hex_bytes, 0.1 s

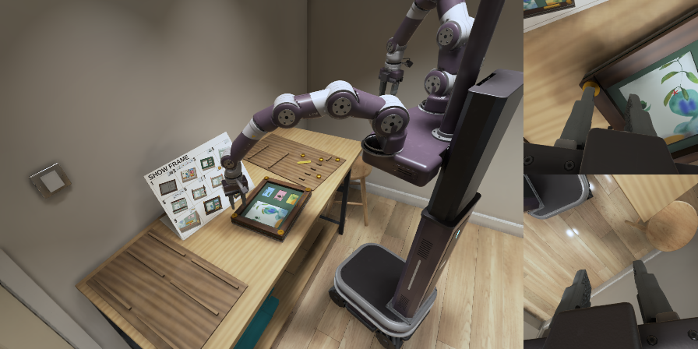R 545 552 1285, -1 100 0, -48 -1 87, 50. L -169 776 847, -2 100 0, 95 2 31, 37. Base. Camera 870, -6 60 80, 100 9 0

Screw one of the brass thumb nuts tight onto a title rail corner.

80080080080080080076A8589167F67FE7FA77F9BB800800800
